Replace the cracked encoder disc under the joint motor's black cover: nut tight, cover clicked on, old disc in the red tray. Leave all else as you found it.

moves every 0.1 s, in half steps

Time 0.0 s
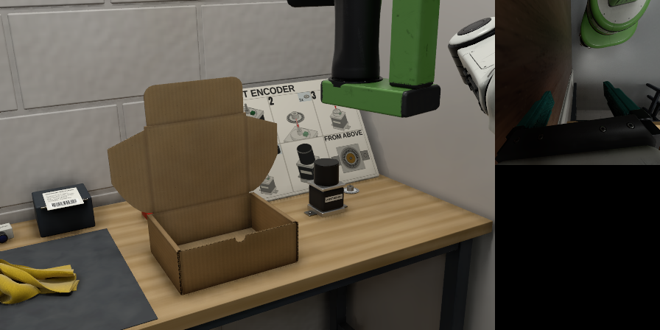C517 R658555415500600500421500439094e597523469

hold
R487496513e472482504
R468492536500500500482e430458506
R448488560e389440504
R434488575e363430492
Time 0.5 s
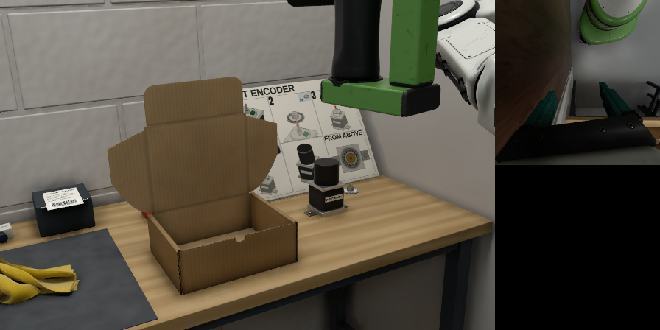C517 R650553424500600500421500439076e584515470

R426490581e357446483
R422490583e363460473
R422492583500504500500e378490473
R422496583500510500500e386496467
R421500580500512500500e396502463
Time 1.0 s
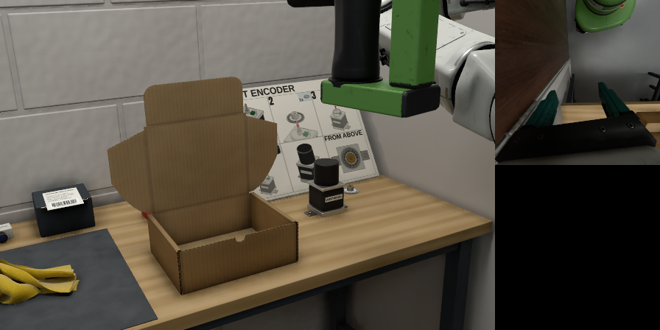C517 R630552446501600499418500443076e550508464

R420502579502512501500e403492456
R418504581502512501500e411496454
R418506581502512501500e422504456
R420510579500512500500e430498454
R421512578500512500500e439504457
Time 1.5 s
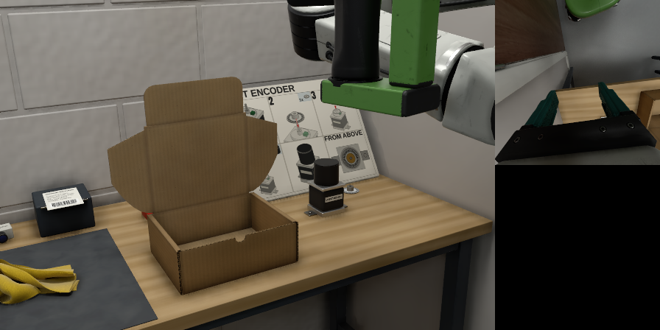C517 R609554467501600499412500452076e526508452

R421512578502512501500
R418514578502512501500e457526471
R418516578502512501500e462502467
R419518577502512501500e469500471
R419518577502512501500e477514481
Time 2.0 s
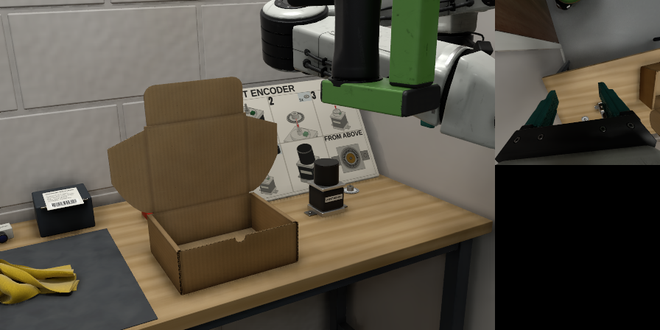C517 R587558487500600500408500462076e515511443

R421522578500512500500
R421522578502512501500
R421524578502512501500
R422526576502512501500
R422528576502512501500
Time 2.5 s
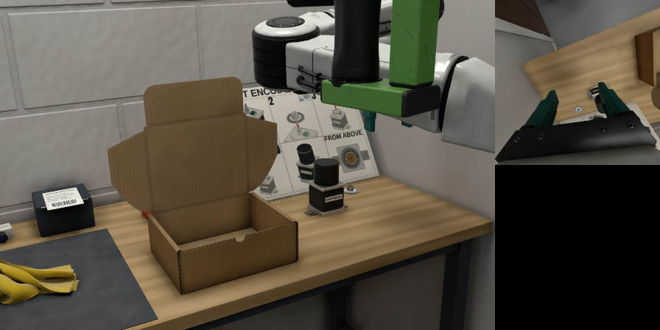C517 R566565508501600500404500472076e512518442

R422530576502512501500
R424534575502512501500
R427540575502510501500
R431544572
R445546562
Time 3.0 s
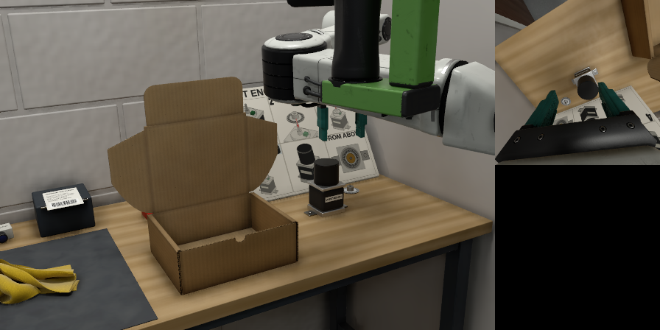C517 R546575527500600500402500480076e515524446

R461542547502502501500
R480528528
R495514511
R502502504
hold
hold
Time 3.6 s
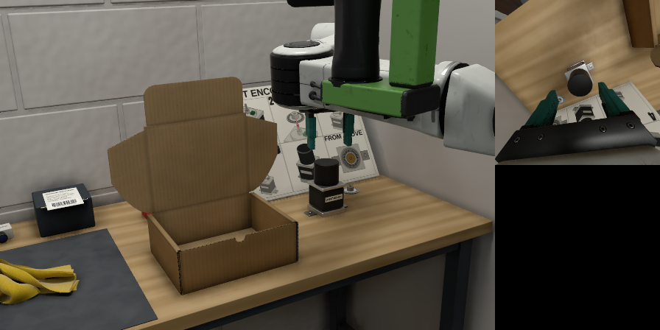C517 R542580532500600500402500481076e518527449

hold
hold
R503498499
hold
R502498501
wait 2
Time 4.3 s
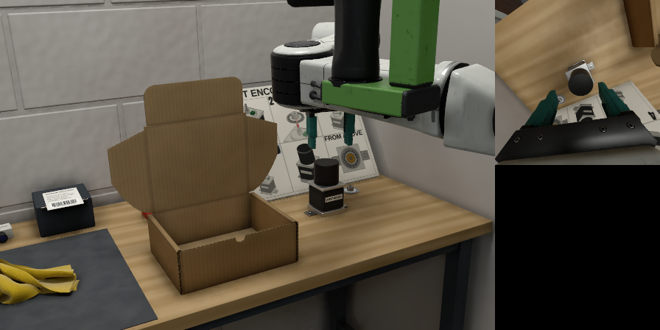C517 R542580532500600500402500481076e519527449

R500502500
R493524503
R487548506
R489568503
R497572501
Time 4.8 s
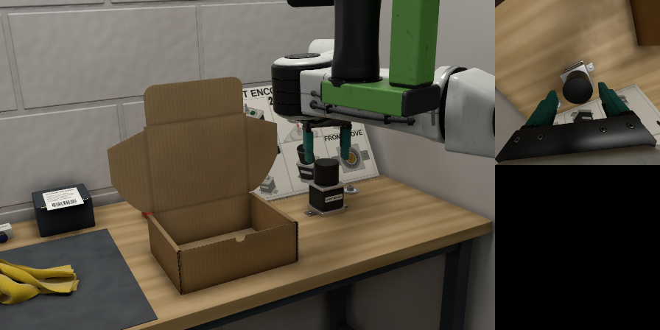C517 R540590533500600500402500481076e519531449

R500560500
R500542500500500500470
R500522500
R500510500
hold
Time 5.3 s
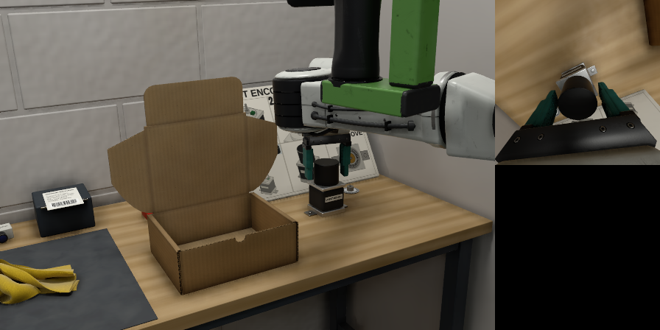C517 R540599533500600500402500481073e519536449

hold
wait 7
R498498499
hold
hold
R498472499
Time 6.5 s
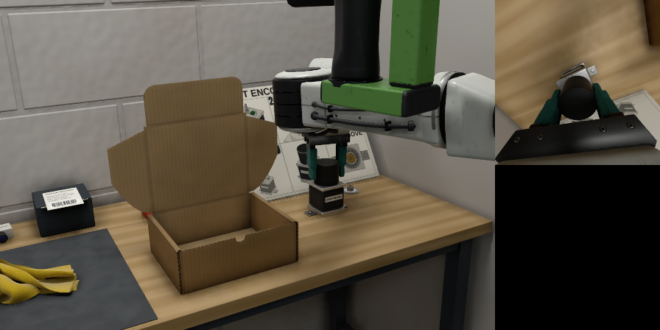C517 R540598533500600500402500481057e519537449

R499446497
R501428494
R507436485e489474491
R518458460500504500500
R528488433500508500500
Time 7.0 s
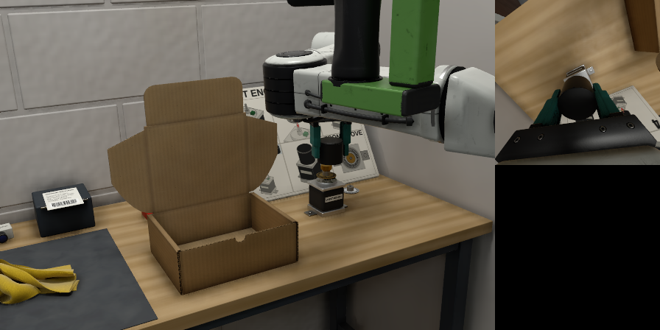C517 R542584527500600501402500483057e516530446

R527530420498512499500
R523564422498514499500
R516588432498514499500
R513594442498512499500
R508596458498510499500
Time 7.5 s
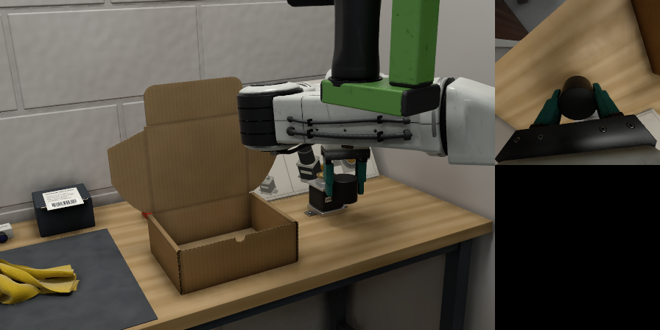C517 R547603509500600500400500494057e506539435

R505588473500510500500
R503568488
R500546496500502500519e503532495
R500522500
hold
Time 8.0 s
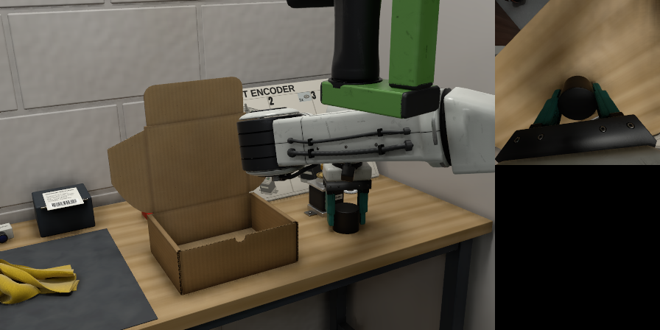C517 R547616507500600500400500497061e506548432

hold
hold
hold
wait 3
R501468498
R499436502500502500462
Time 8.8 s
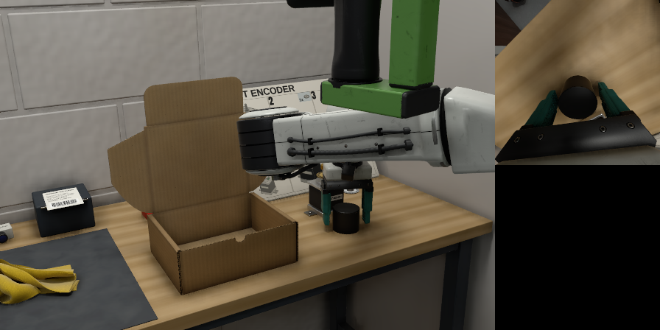C517 R547614507500600500400500497076e505547432

R496414514500506500500
R491410530500508500500
R486410553500512500500
R480420573500514500500
R476440587500514500500
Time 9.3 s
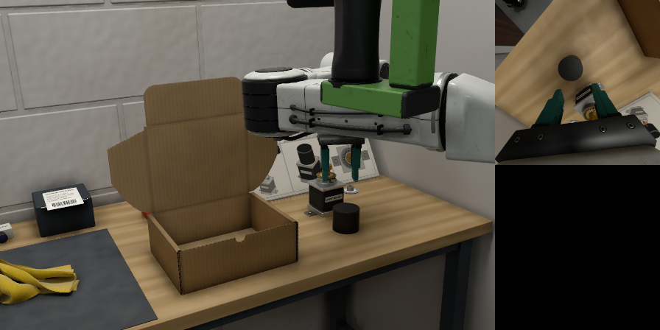C517 R544592517500600500400500506049e509533439

R474464590500514500500
R480498570500510500500
R487524544502508501500
R493534519
R499530506502502501476
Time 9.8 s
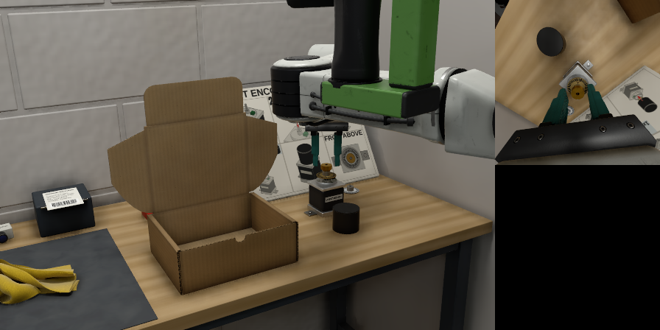C517 R540592533500600500401500515038e519532449

R500520500
R500510500
hold
hold
hold
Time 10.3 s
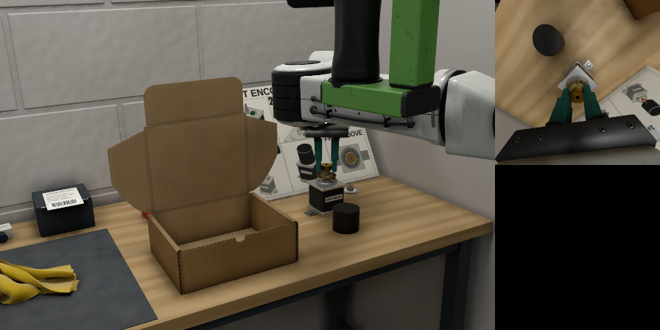C517 R540595533500600500401500515024e519534449

hold
hold
hold
R500500500500452500500e499508497
R500500500500406500500
R500500500500388500500
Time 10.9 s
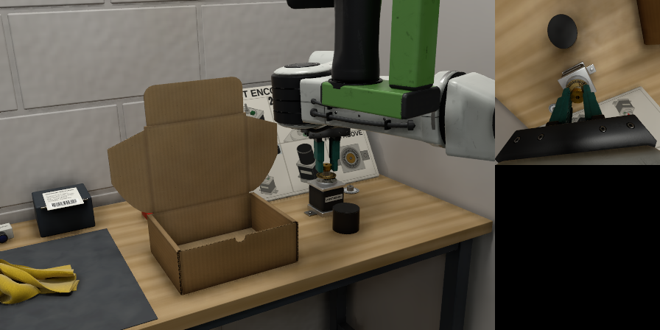C517 R540595533500600500404500472024e519535449

R498500499500386500500
R498500499500386500500
R498500499500386500500e499510497
R498500499500386500500
R498500499500384500500
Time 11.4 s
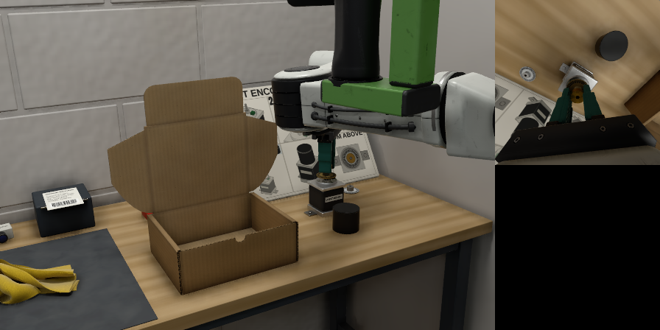C517 R540595533500600500475500403024e519536449

R498500499500384500500
R498500499500386500500
R497500498500386500500
R497500498500386500500e500512500
R498500496500384500500
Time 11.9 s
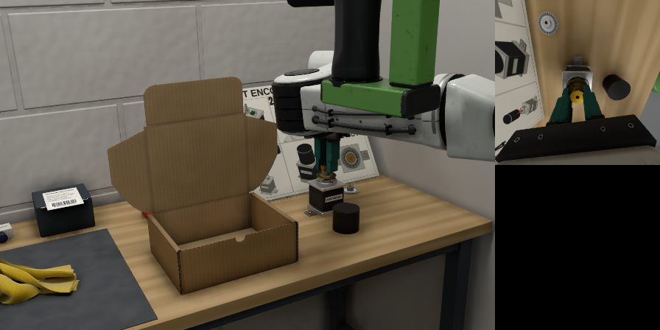C517 R540595533500600500570500429024e519537449

R498500496500384500500
R498500496500386500500
R499500497498386499500
R498498499499386502500
R498498499499386502500e505514503
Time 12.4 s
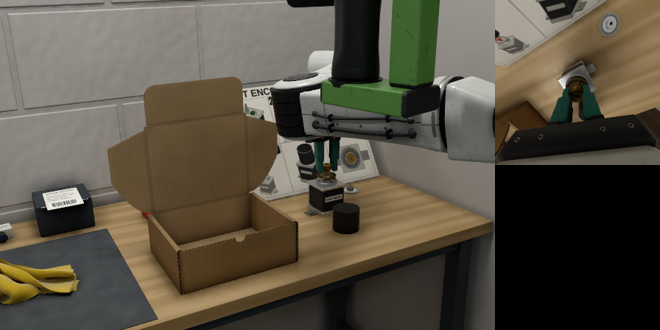C517 R540595533500600500597500525023e519539449

R498498499499386502500
R498498499500384500500
R498498499500384500500
R498498499500386500500
R498498499500386500500
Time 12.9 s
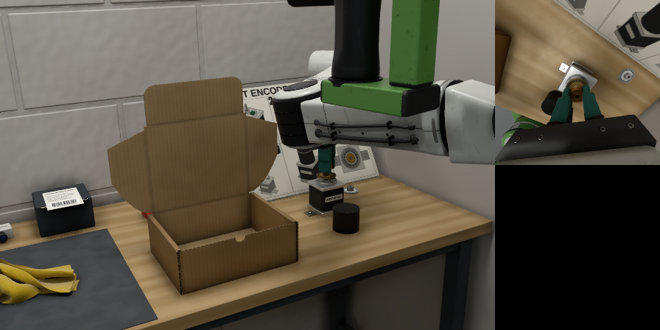C517 R540594533500600500528500596023e520542449

R498498499500386500500
R497498498500384500500
R497498498500392500510
R497498498500428500500
R497498498500468500500
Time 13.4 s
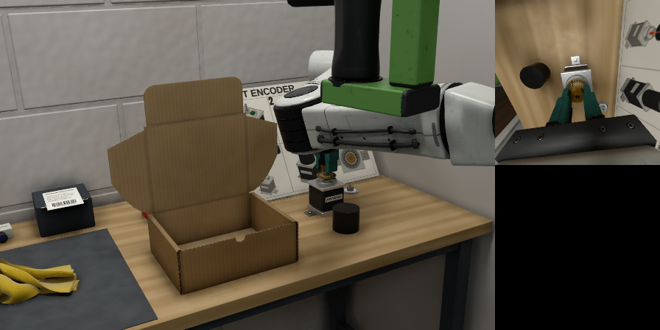C517 R540594533500600500447500585029e521545449

R499500497500490500500
R503500499
hold
hold
hold
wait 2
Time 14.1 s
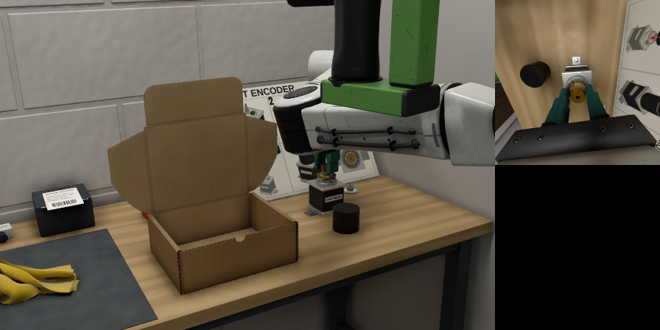C517 R540594533500600500445500584033e521545449

R500500500500546500500
R500500500500592500500e499494502
R498498499500612500500
R500498500500614500500
R500498500500616500500
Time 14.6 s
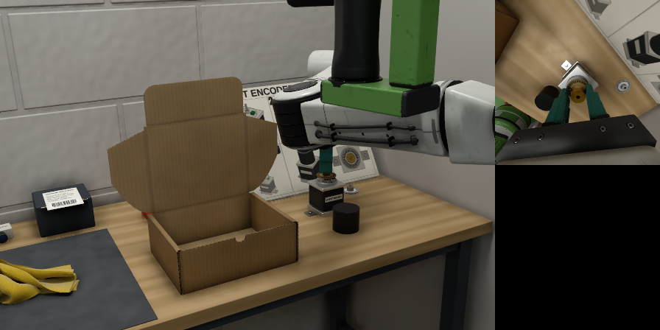C517 R540594533500600500526500597033e520543449

R500500500500616500500
R501500498500614500500
R500498500500614500500
R500498500500614500500e500498500
R500498500500614500500
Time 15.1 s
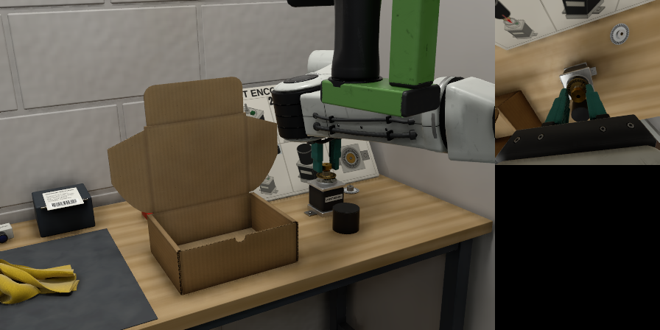C517 R540594533500600500596500527033e520540449

R501500498500614500500
R500500500500614500500
R500500500500614500500
R500498500500614500500
R500498500500614500500
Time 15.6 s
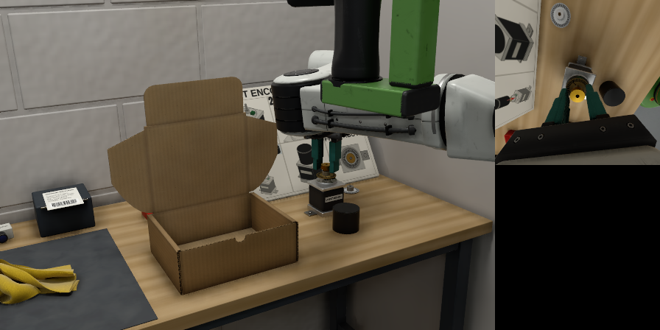C517 R540594533500600500572500431033e519538449

R501500498500614500500
R501500498500614500500
R500498500500614500500e500502500
R500498500498614499500
R500500500498614499500
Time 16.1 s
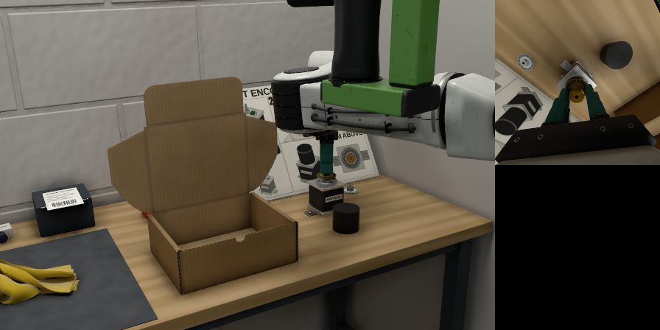C517 R540594533500600500477500403033e519537449

R500498500500614500500
R500498500500614500500
R500498500500614500500
R500500500500614500500
R500500500500616500500
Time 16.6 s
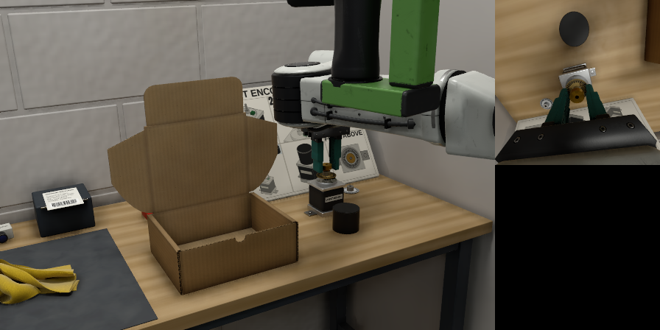C517 R540594533500600500404500471033e519534449

R500500500500608500482
R500498500500572500500
R501498498500524500500
R501498498500462500500
R500500500500414500500e499510497
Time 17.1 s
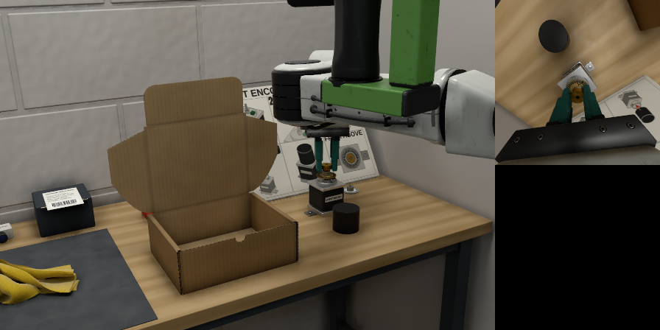C517 R540594533500600500400500492024e519534449

R500500500500390500500
R500500500500386500500
R498500499500384500500
R497500501500386500500
R498500499500386500500
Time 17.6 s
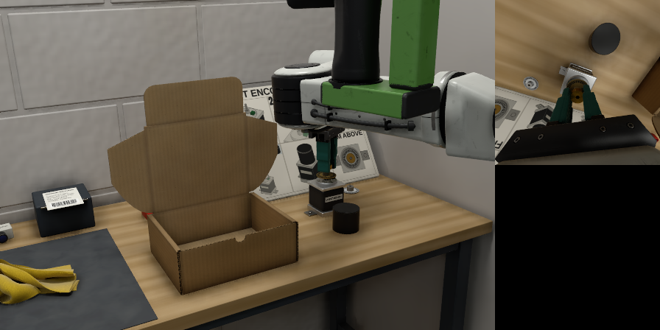C517 R540594533500600500455500411023e519535449

R498500499500384500500e500510500
R498500499500384500500
R498500499500386500500
R498500499500386500500
R498500499500386500500
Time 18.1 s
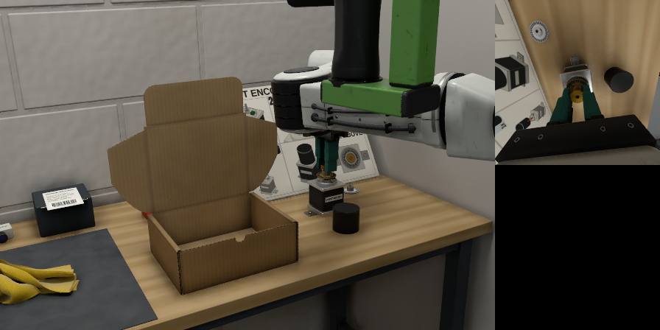C517 R540594533500600501555500416023e519537449

R499500497498386499500e502512501
R499500497498386499500
R499500497498386499500
R499500497498384499500
R499500497500384500500
